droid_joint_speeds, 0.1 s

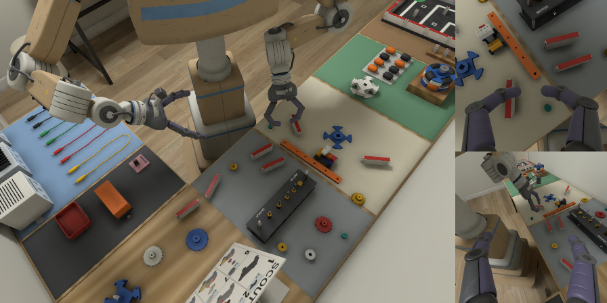R joints 38 45 -42 106 -73 16 136, 304 -117 240, -15 82 -55, 98 8 -16, 126, tips 0 -74 146, 0 74 147. L joints 14 27 -85 114 72 -75 102, 301 170 65, 51 -2 -86, -4 -100 0, 30, tips 0 23 130, 0 -23 131. Torso joints 635. Base. Camera 830 -109 865, -52 7 -85, 26 96 -8

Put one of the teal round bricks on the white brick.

[0.01, 0.00, 0.00, -0.01, -0.01, 0.00, 0.00, 0.00, 0.000, 0.000, 0.000, 0.000, 0.000, 0.000, -0.49, 0.16, 0.35, -0.11, -1.46, 0.51, 0.57, 0.78, 0.000, 0.000, 0.000, 0.000, 0.000, 0.000, -0.002, 0.000, 0.000, 0.00]
